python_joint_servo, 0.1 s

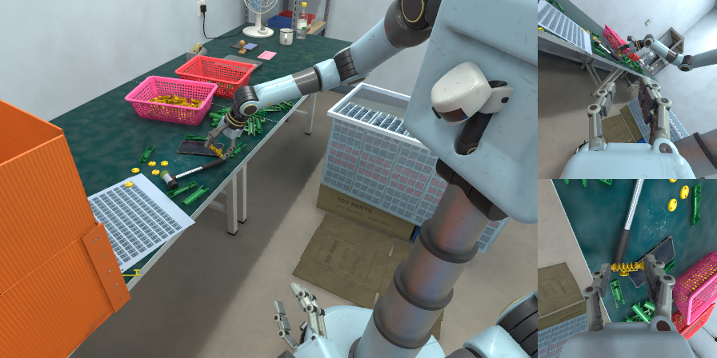R joints -10 48 85 -151 55 -36, 393 -608 69, 35 -30 -89, 56 -69 46, 55. L joints 8 2 69 -88 90 -62, 397 28 158, 1 -100 0, -75 -1 67, 40. Torso joints 548. Camera 576 346 744, -28 -72 -64, -94 33 5
right.servo_j([-0.168, 0.833, 1.477, -2.633, 0.958, -0.631])
right.gripper.move(0.055)
left.servo_j([0.132, 0.033, 1.206, -1.538, 1.575, -1.085])
left.gripper.move(0.040)
torso.move(0.548)

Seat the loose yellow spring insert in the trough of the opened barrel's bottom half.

right.servo_j([-0.198, 0.841, 1.500, -2.701, 0.968, -0.397])
right.gripper.move(0.050)
